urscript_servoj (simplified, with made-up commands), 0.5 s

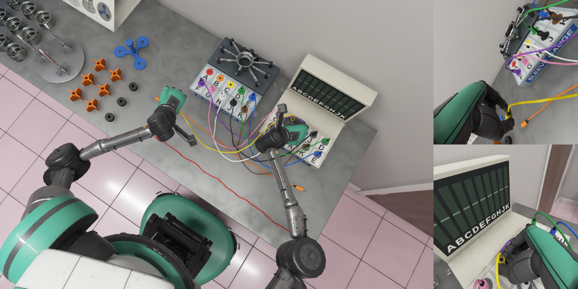R joints 68 21 -82 69 18 -72 143, 680 -122 899, 56 27 -78, 38 -92 -5, 3, tips 15 33 125, 16 56 126, 7 45 63, -10 43 56, -22 41 51. L joints 27 38 -31 121 5 -99 27, 479 257 962, 1 43 -90, -100 -3 -3, 2, tips 15 -35 124, 16 -59 125, 7 -45 62, -10 -42 57, -22 -41 51. Torso joints 313. Base. Camera 275 -58 1877, 18 12 -98, 54 -84 0
right: servoj([1.1819, 0.3751, -1.4276, 1.2007, 0.3212, -1.2500, 2.4880])
right: rq_move(247)
right: set_thumb([0.015, 0.033, 0.125])
right: set_index([0.016, 0.056, 0.126])
right: set_middle([0.007, 0.045, 0.063])
right: set_ring([-0.010, 0.043, 0.056])
right: set_little([-0.022, 0.041, 0.051])
left: servoj([0.4663, 0.6682, -0.5380, 2.1065, 0.0830, -1.7195, 0.4686])
left: rq_move(249)
left: set_thumb([0.015, -0.035, 0.124])
left: set_index([0.016, -0.059, 0.125])
left: set_middle([0.007, -0.045, 0.062])
left: set_ring([-0.010, -0.042, 0.057])
left: set_little([-0.022, -0.041, 0.051])
set_torso([0.313])
set_base([0.000, 0.000, 0.0000])

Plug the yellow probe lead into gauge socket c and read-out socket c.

right: servoj([1.1814, 0.3723, -1.4283, 1.1954, 0.3225, -1.2482, 2.4861])
right: rq_move(255)
right: set_thumb([0.016, 0.047, 0.121])
right: set_index([0.018, 0.043, 0.121])
left: servoj([0.6774, 0.4625, -0.3652, 1.8388, 0.3262, -1.6347, 0.4518])
left: rq_move(255)
left: set_thumb([0.017, -0.044, 0.121])
left: set_index([0.018, -0.049, 0.122])
left: set_little([-0.022, -0.042, 0.051])
set_base([0.000, 0.000, 0.0002])
